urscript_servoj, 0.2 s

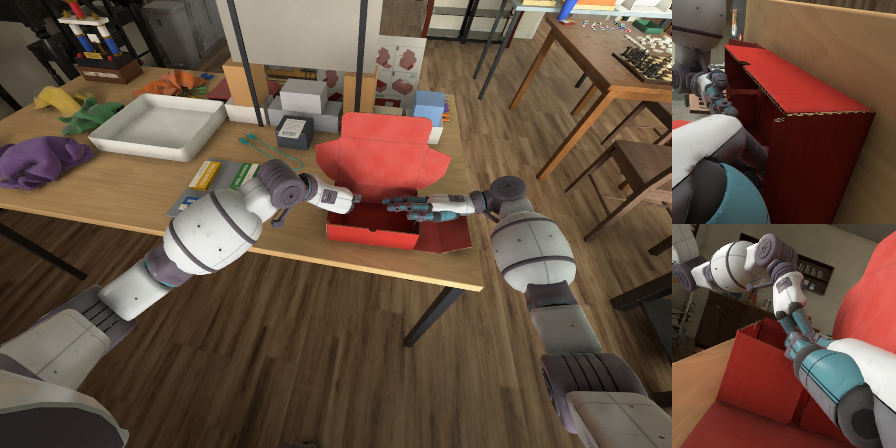R joints 54 23 -20 70 97 -91 -70, 695 -128 -9, -23 48 -85, 8 88 47, 33, tips 64 130 91, 37 178 119, 6 190 126. L joints 46 38 -35 113 44 -54 -67, 721 121 55, 75 9 -66, 1 99 14, 26, tips 22 -36 152, 30 -82 154, 6 -83 154. Torso joints 476. Base. Camera 191 15 630, 60 12 -79, 20 -98 0
servoj([0.9496, 0.4070, -0.3540, 1.2256, 1.6864, -1.5862, -1.2304]) # right
rq_move(184) # right
set_thumb([0.064, 0.130, 0.091]) # right
set_index([0.037, 0.178, 0.119]) # right
set_middle([0.006, 0.190, 0.126]) # right
servoj([0.8099, 0.6652, -0.6093, 1.9775, 0.7758, -0.9440, -1.1685]) # left
rq_move(200) # left
set_thumb([0.022, -0.036, 0.152]) # left
set_index([0.030, -0.082, 0.154]) # left
set_middle([0.006, -0.083, 0.154]) # left
set_torso([0.476])
set_base([0.000, 0.000, 0.0000])

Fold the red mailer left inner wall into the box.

servoj([0.9499, 0.4059, -0.3569, 1.2225, 1.6831, -1.5862, -1.2326]) # right
set_thumb([0.064, 0.130, 0.092]) # right
set_middle([0.006, 0.189, 0.126]) # right
servoj([0.7709, 0.7055, -0.5812, 1.9315, 0.9850, -0.7901, -1.3062]) # left
rq_move(210) # left
set_thumb([0.022, -0.039, 0.151]) # left
set_index([0.030, -0.080, 0.154]) # left
set_middle([0.006, -0.082, 0.154]) # left
set_base([0.000, 0.000, 0.0002])
